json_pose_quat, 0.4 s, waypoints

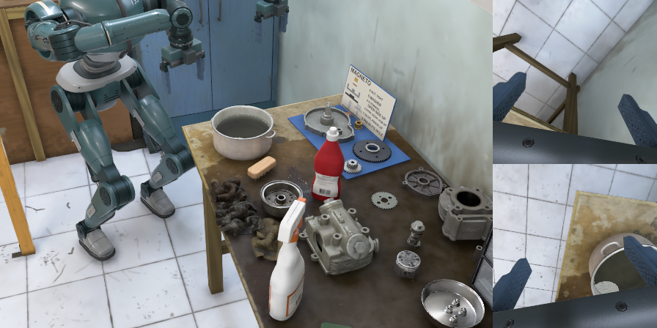R 467 -11 192, 0 0 -100, 0 100 0, 110. L 352 456 165, 0 0 -100, 0 100 0, 110. Base. Camera 1652 -841 1001, -59 53 -61, 67 74 0
{"right": {"position": [0.467, -0.011, 0.192], "rotation": [0.000, 0.000, 1.000, 0.000], "gripper": 0.110}, "left": {"position": [0.352, 0.456, 0.165], "rotation": [0.001, 0.000, 1.000, 0.000], "gripper": 0.110}, "base": [0.000, 0.000, 0.000]}

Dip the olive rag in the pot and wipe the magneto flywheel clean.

{"right": {"position": [0.468, -0.011, 0.192]}, "left": {"position": [0.353, 0.456, 0.165], "rotation": [0.000, 0.000, 1.000, 0.000]}, "base": [0.043, -0.068, 0.120]}
